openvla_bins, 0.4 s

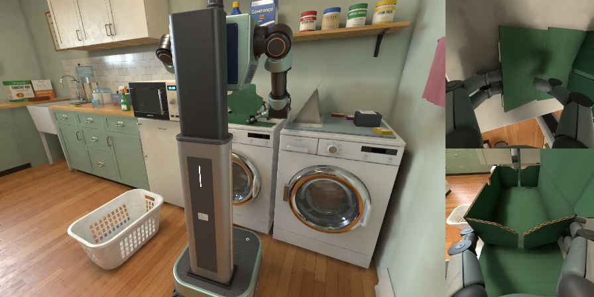R 206 -208 1433, -76 23 60, 52 -34 78, 126, tips 0 -74 145, 12 78 144, -12 75 145. L -67 -234 1593, 28 92 26, 81 -8 -58, 40, tips 0 29 129, 12 -28 130, -12 -28 130. Base. Camera 1195, -3 -94 -35

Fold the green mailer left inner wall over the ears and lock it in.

128 128 128 128 128 128 240 128 128 128 128 128 128 128 128 128 143 127 117 130 135 114 80 128 128 128 128 128 128 128 128 128 128 128 128
